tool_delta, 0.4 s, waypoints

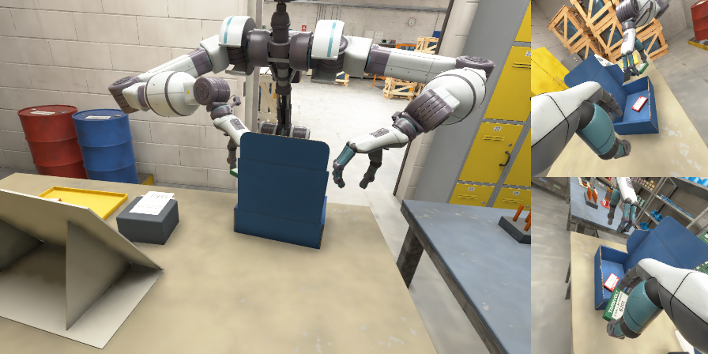R -50 369 794, 0 100 0, 73 0 -68, 70, tips 22 14 153, 30 104 155, 6 104 154. L 259 335 690, -18 98 -4, 96 18 19, 56, tips 21 -20 153, 30 -96 155, 6 -96 155. Base. Camera 498, 3 44 90, 100 -6 0

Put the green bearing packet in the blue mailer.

R513618514499499511485t500512499i500493500m500495500 L500500500500500500500t500500499i500499500m500500500 B500500500
